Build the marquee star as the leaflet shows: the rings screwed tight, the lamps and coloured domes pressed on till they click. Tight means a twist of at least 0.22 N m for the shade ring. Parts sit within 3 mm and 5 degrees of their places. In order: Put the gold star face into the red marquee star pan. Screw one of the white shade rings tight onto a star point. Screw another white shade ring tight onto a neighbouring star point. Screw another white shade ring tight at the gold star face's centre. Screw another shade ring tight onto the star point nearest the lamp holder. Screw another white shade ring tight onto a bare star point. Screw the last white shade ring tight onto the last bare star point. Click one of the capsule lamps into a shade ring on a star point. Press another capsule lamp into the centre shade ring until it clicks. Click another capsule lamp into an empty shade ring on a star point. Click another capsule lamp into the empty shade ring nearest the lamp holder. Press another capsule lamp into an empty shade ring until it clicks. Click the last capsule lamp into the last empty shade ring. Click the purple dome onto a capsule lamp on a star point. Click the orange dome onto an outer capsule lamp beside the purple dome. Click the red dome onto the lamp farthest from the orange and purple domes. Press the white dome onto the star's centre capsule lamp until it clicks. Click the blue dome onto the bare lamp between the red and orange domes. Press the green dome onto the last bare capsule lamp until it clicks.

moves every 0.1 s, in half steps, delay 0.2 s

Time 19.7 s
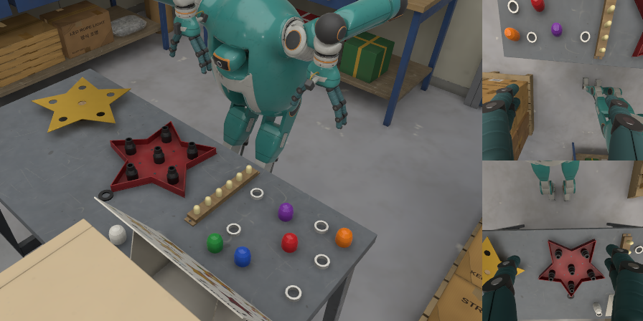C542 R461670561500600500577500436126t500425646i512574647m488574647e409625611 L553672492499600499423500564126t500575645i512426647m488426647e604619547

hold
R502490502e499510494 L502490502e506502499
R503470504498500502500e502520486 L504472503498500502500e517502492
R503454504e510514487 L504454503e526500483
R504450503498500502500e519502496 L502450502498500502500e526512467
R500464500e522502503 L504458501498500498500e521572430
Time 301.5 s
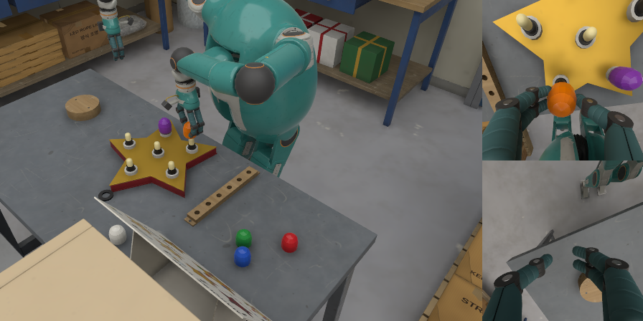C542 R386702631500600500547500412030t500476645i512523646m488523647e422628694 L462710524500600500441500580032t500525645i512476646m488475647e509635467

L502530498
L500534500
L500530500
L500524500
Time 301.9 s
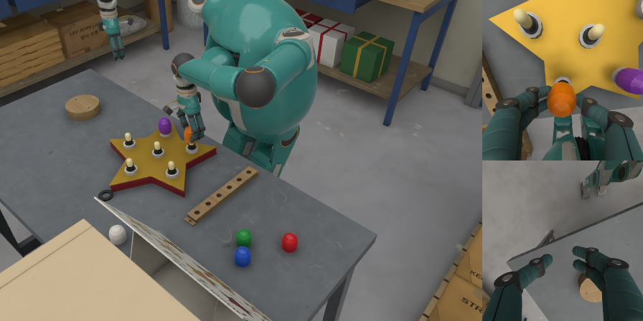C542 R386702631500600500547500412030t500476645i512523646m488523647e422628694 L463714523500600500441500581032t500525645i512476646m488475647e509638467

L500520502
L500520502
L500528500
L502536500
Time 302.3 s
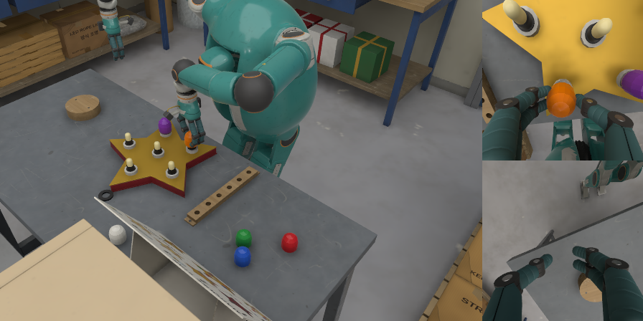C542 R386702631500600500547500412030t500476645i512523646m488523647e422628694 L463718523500600500441500581032t500524644i512476646m488475646e509641467

L502542500
L504542501
hold
hold
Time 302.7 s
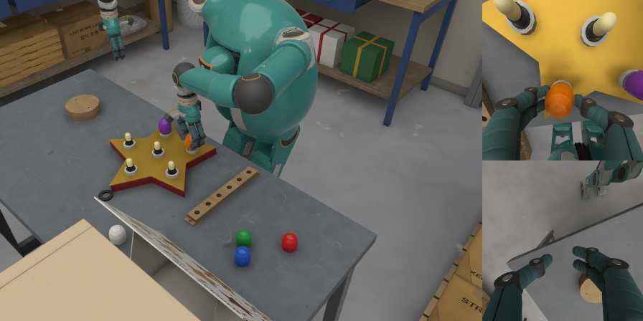C542 R386703632501600500547500412030t500476645i512523646m488523647e422629694 L462722523500600500441500581032t500523643i512475646m488473646e508642467

hold
hold
L503510496t500479493i500518495m500519496
L503502496t500493498i500506499m500507499
L502502498t500501500i500499500m500499500
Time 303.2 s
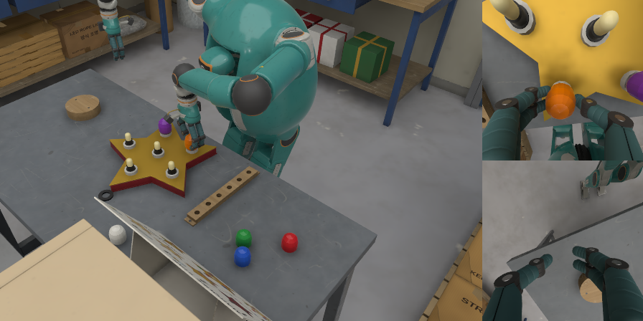C542 R386703632500600500547500412030t500476645i512523646m488523647e422629694 L462722523500600499441500581032t500523644i512475646m488474645e507643467

L502498498t500501499i500498500m500498500
L502478498t500502499i500496500m500496500
L502452498t500499499i500499500m500499500
L500430500t500503500i500494500m500495500e516454504
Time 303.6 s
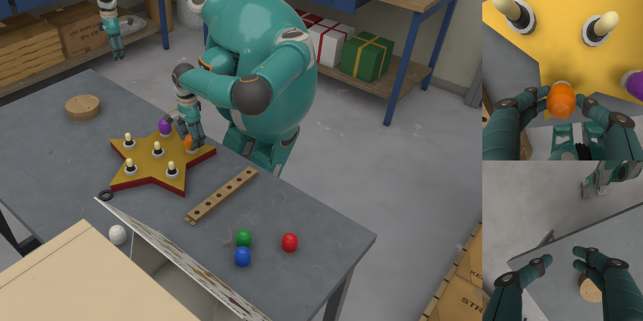C542 R386702631500600500547500412030t500476645i512523646m488523647e422628694 L462721523500600500441500581036t500527644i512474646m488473646e508643467

L503422496t500508501i500492500m500494500e522448503
L520424474
L541438449t500507501m500496500
L558460425
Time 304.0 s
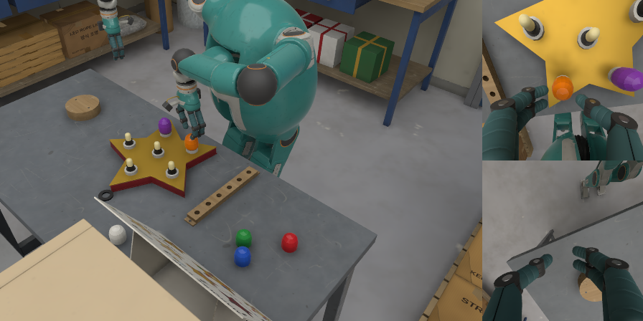C542 R386702631500600500547500412030t500476645i512523646m488523647e423628694 L463708522499600499441500581044t500530644i512469646m488469646e511634467

L570486410t500502501m500498501
L577500403
L577502401
L575502403
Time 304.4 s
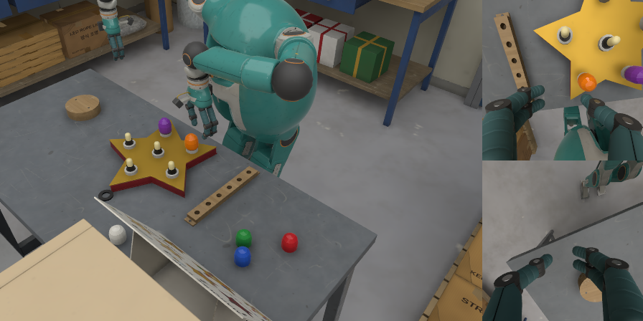C542 R386702631500600500547500412030t500476645i512523646m488523647e422628694 L474699508499600500441500580055t500537645i512465646m488465646e533630462

L575502403502500500500
L575500403
L577500403
L575502403
